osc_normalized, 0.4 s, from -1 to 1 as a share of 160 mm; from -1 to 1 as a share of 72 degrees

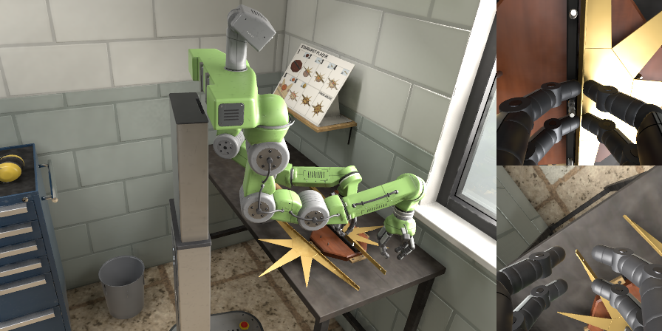R 523 -272 980, 0 0 -100, -94 35 0, 24, tips 18 -20 146, 18 20 146, -18 20 146, -18 -20 147. L 485 -5 871, 8 4 -100, 97 21 8, 0, tips 18 10 146, 18 -6 146, -18 -6 145, -18 9 147. Base. Camera -239 -1169 1864, 24 84 -48, 97 -24 5

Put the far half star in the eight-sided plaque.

[0.000, 0.000, 0.000, 0.000, 0.000, 0.000, 0.62, 0.000, 0.000, 0.000, 0.000, 0.000, 0.000, 0.000, 0.000, 0.000, 0.000, 0.000, 0.000, 0.005, -0.001, 0.230, 0.000, 0.000, 0.000, 0.41, 0.000, 0.106, 0.005, 0.000, -0.117, 0.000, 0.000, -0.116, 0.004, 0.000, 0.107, 0.002, 0.000, 0.000, 0.000]
